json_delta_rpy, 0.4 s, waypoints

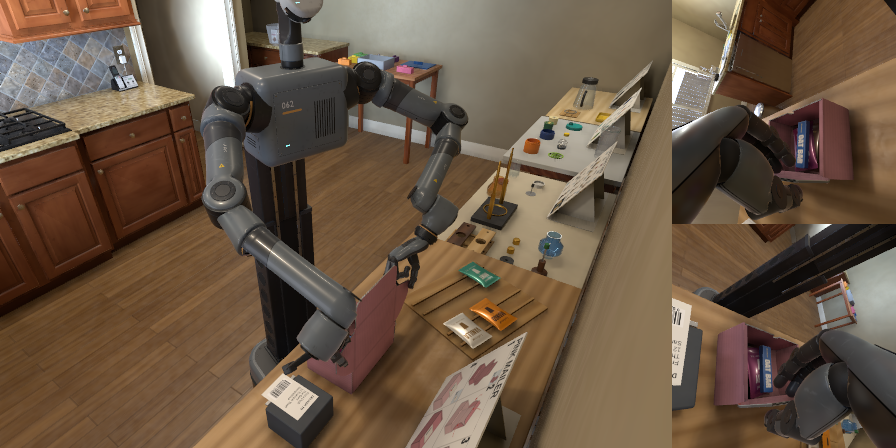R 574 -220 188, 14 38 -92, -93 36 1, 24, tips 17 25 124, 25 66 125, 6 66 124, -13 40 67. L 479 58 189, 35 -21 -91, 52 85 0, 22, tips 17 -26 124, 25 -62 125, 6 -66 125, -13 -40 67. Base. Camera 1124 -607 971, -69 48 -54, 58 82 -2

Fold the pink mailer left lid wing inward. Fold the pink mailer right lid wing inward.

{"right": {"position": {"x": -8.6, "y": -0.7, "z": -1.1}, "rotation": {"roll": -0.1, "pitch": -0.1, "yaw": 0.0}, "grip": 0.10, "thumb": {"thumb_x": 0.0, "thumb_y": 8.0, "thumb_z": 0.0}, "index": {"index_x": -0.3, "index_y": -8.0, "index_z": 0.0}, "middle": {"middle_x": 0.0, "middle_y": -8.0, "middle_z": 0.1}, "ring": {"ring_x": 0.0, "ring_y": 0.0, "ring_z": -0.8}}, "left": {"position": {"x": -7.5, "y": -4.9, "z": -1.1}, "rotation": {"roll": -0.1, "pitch": 0.0, "yaw": 1.1}, "grip": 0.06, "thumb": {"thumb_x": 0.0, "thumb_y": -8.1, "thumb_z": 0.1}, "index": {"index_x": -1.4, "index_y": 10.5, "index_z": -0.8}, "middle": {"middle_x": 0.0, "middle_y": 8.0, "middle_z": 0.1}, "ring": {"ring_x": 0.0, "ring_y": 0.0, "ring_z": 0.2}}, "base": {"forward": 0.0, "left": 0.1, "turn_left": 0.0}}
